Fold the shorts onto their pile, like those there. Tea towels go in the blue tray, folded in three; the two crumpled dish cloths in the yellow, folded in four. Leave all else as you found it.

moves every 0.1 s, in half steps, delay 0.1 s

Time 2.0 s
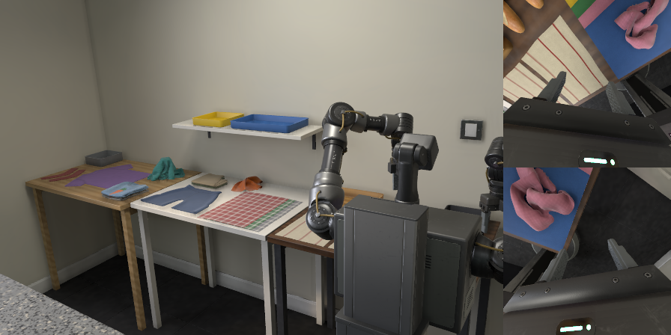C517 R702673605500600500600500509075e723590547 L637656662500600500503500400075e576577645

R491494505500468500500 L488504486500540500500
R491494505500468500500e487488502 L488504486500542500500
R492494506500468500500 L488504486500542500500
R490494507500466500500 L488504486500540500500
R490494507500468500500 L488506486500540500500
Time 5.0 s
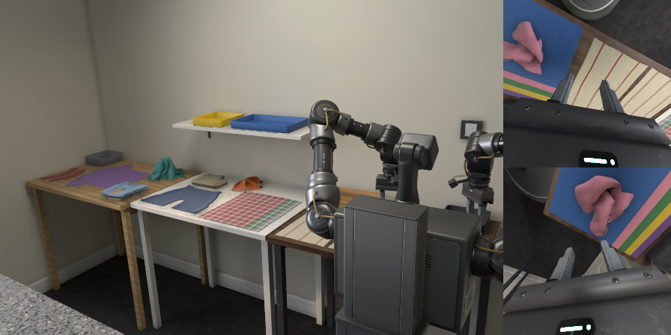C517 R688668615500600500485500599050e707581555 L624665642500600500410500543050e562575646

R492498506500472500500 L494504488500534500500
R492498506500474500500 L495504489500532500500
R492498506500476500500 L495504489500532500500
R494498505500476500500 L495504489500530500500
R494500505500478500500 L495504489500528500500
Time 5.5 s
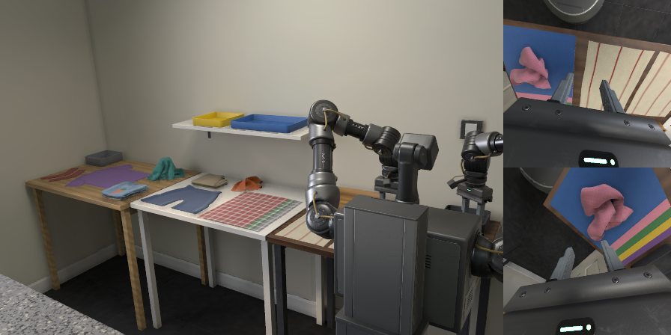C517 R686667616500600500463500593050e705580556 L622666639500600500426500567050e561575646

R493500504500480500500 L495504491500524500500e499496494
R495500503500482500500 L495504491500522500500
R495498503500484500500 L498502492500520500500
R495498503500486500500 L496502493500516500500
R496498502500490500500 L497502495500514500500
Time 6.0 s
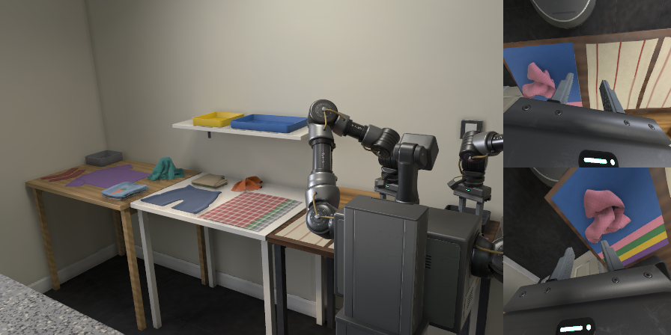C517 R685667617500600500448500585050e703579557 L621667637500600500440500580050e561574645

R499500503500494500500 L498502496500510500500
hold
R500500500
hold
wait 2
B500500504
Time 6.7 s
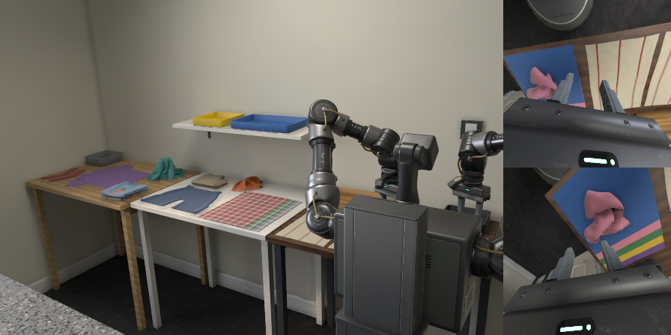C517 R685667618500600500445500583050e702579558 L621667637500600500445500583050e561574645

B500500510
B500500517
B500500524
R496500502500498500500 B500500530
L498498501 B500500537
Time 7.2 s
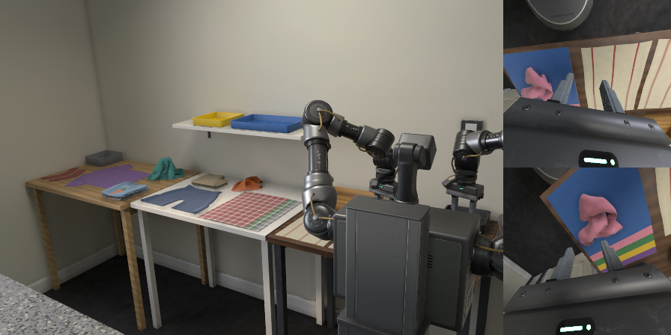C517 R680667623500600500440500580050e701579562 L615667638500600500440500580050e556574644

B500500542
B500500548
L497500499 B500500554
B500500560
B500500564
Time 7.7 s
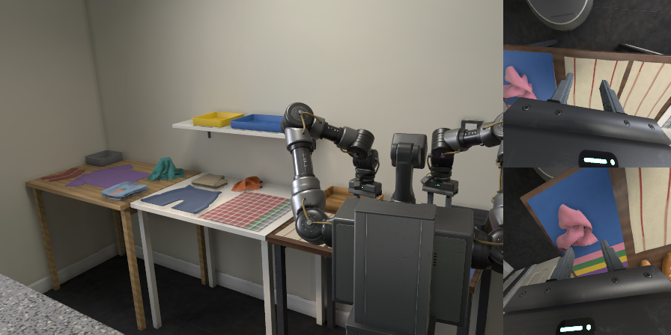C517 R662667636500600500427500568050e694579579 L596667639500600500427500568050e538574635

B500500569
B500500572
B500500575
R498498501 B500500577
L499500498500498500500 B500500581
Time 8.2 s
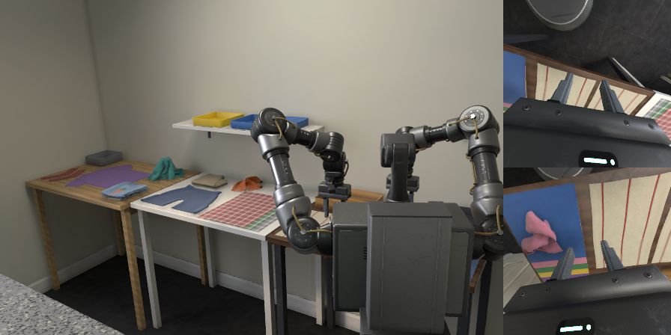C517 R632667650500600500411500546050e679579603 L567667636500600500412500547050e513574617

B500500584
R499500498 L497500499 B500500585
B500500586
B500500587
B500500586
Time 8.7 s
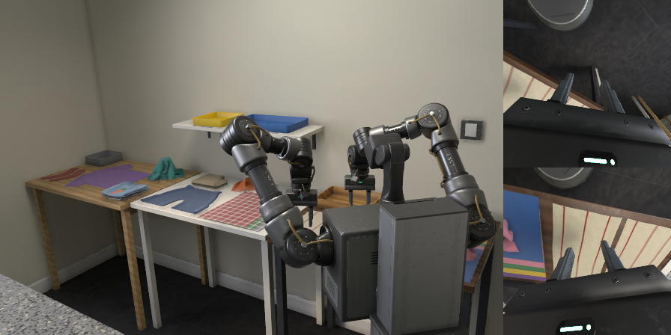C517 R593667655500600500401500517050e652579625 L536667622500600500401500516050e490574587

B500500586
B500500584
B500500583
B500500581
B500500579
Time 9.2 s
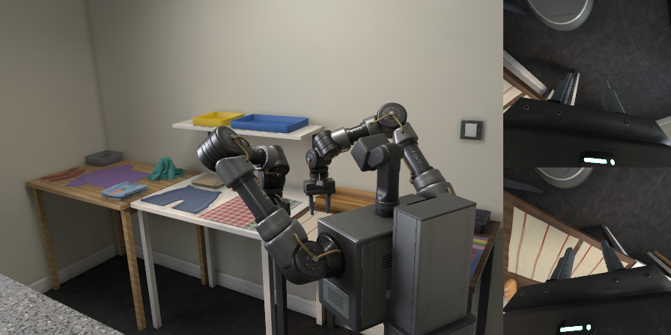C517 R555667648500600500401500485050e620579638 L511667598500600500401500485050e478574551

B500500575
B500500570
B500500568
B500500563
L501500502 B500500559
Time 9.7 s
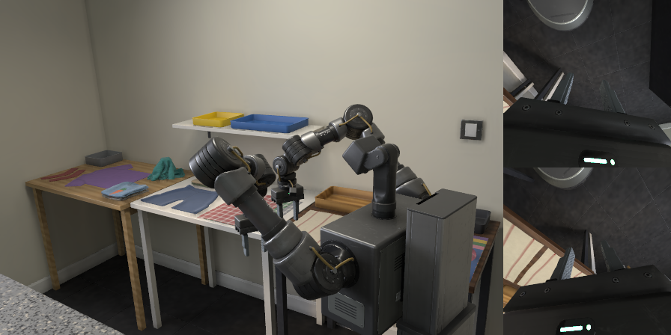C517 R525667633500600500409500459050e590579640 L496667573500600500409500459050e477574518

B500500553
B500500547
R503500501 B500500541
B500500536
L503500501500502500500 B500500529
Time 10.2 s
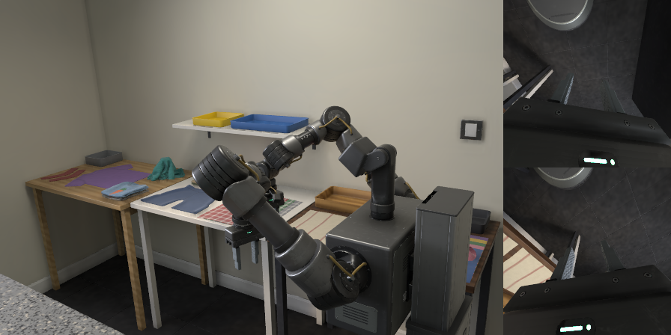C517 R508667619500600500417500444050e569579637 L490667555500600500418500443050e481574496

R501500502 B500500523
L501500502 B500500516
R502500504 B500500509
hold
L501498502 B503500500
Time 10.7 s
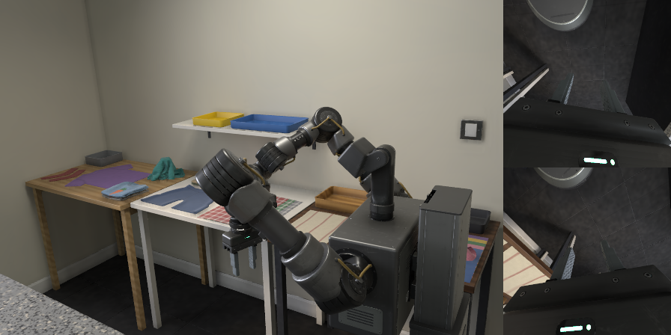C517 R503667613500600500421500438050e562579635 L489667548500600500421500439050e484574488

B508500499
B513500500
B517500500
B522500500
B526500500
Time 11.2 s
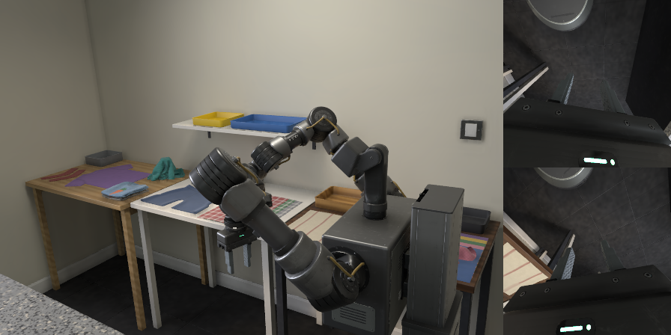C517 R498667616500600500421500438050e557579638 L484667551500600500421500439050e480574490

B530500500
B534500500
B539500500
B543500500
B547500500
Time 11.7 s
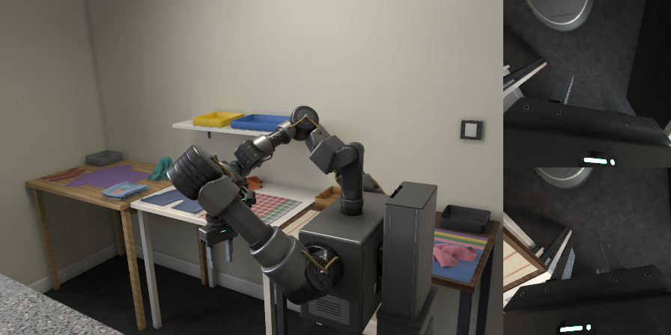C517 R483667626500600500421500438050e543579647 L469667561500600500421500439050e466574499

B549500500
B553500500
B556500500
B560500500
B563500501
